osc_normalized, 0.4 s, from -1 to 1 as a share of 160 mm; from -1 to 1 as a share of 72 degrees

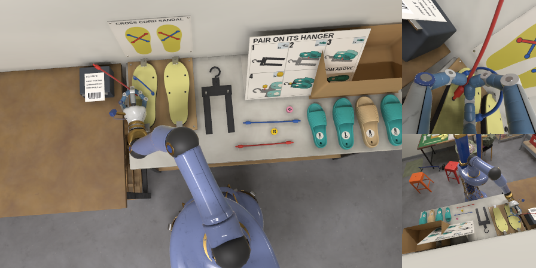R 718 125 834, 96 -19 -18, -11 -92 37, 4, tips 0 -12 133, 7 6 132, -7 5 132. Base. Camera 230 20 2160, 16 -6 -98, -37 -93 -1

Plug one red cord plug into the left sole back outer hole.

[0.001, -0.020, -0.034, 0.000, 0.000, 0.000, 1.00, 0.000, 0.000, 0.000, 0.000, 0.000, 0.000, 0.000, 0.000, 0.000, 0.000, 0.000, 0.000]
